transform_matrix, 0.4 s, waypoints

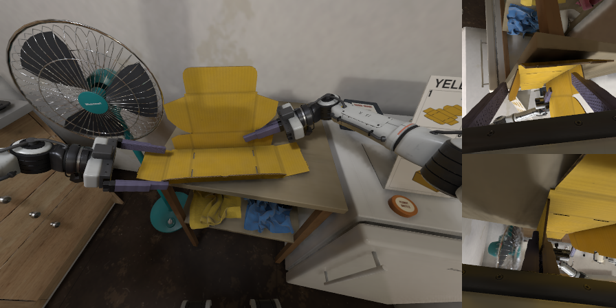R 580 -61 900, -5 91 -40, -100 -5 0, 2. L 462 197 894, 26 -85 -47, 96 29 0, 128. Base. Head -1 48. Camera 149 -1 1287, 67 -1 -74, -1 -100 0
right matrix: 0.018 -0.999 -0.048 0.580 -0.403 -0.051 0.914 -0.061 -0.915 0.003 -0.404 0.900; gripper: 0.002
left matrix: -0.138 0.957 0.255 0.462 0.449 0.290 -0.845 0.197 -0.883 -0.002 -0.469 0.894; gripper: 0.128
base: 0.000 0.000 0.000
head: -0.012 0.831

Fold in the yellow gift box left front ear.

right matrix: 0.023 -0.999 -0.046 0.581 -0.402 -0.051 0.914 -0.062 -0.915 -0.003 -0.403 0.898; gripper: 0.000
left matrix: -0.133 0.956 0.260 0.509 0.452 0.292 -0.843 0.190 -0.882 0.005 -0.471 0.894
